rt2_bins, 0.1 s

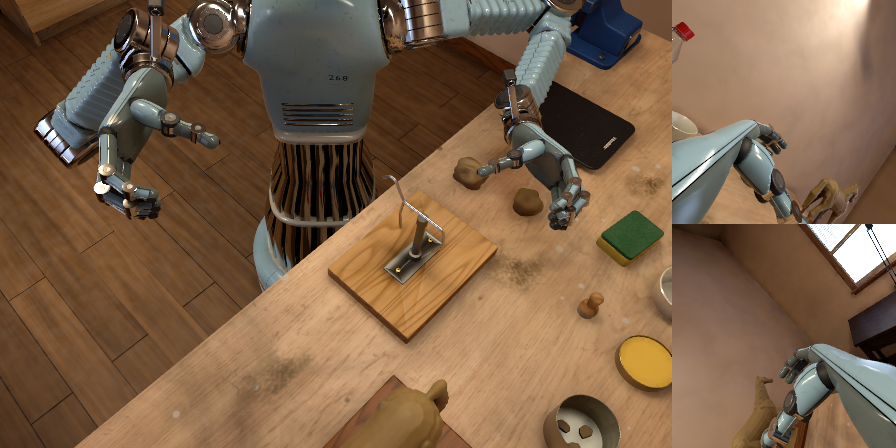R 547 -146 336, 49 86 -13, 87 -50 3, 88, tips 16 35 129, 25 139 127, 6 139 127, -11 139 122, -27 141 107. L 452 316 180, 61 -80 0, -77 -58 -26, 108, tips 16 -23 126, 25 -155 127, 7 -155 127, -11 -156 122, -28 -156 103. Camera 959 42 814, -57 0 -82, 0 100 0

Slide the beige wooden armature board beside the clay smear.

0 128 138 120 121 128 139 92 128 128 128 128 125 128 128 125 128 128 125 128 128 125 129 128 128 128 128 128 128 0 128 128 128 128 128 128 128 128 128 128 128 128 128 128 128
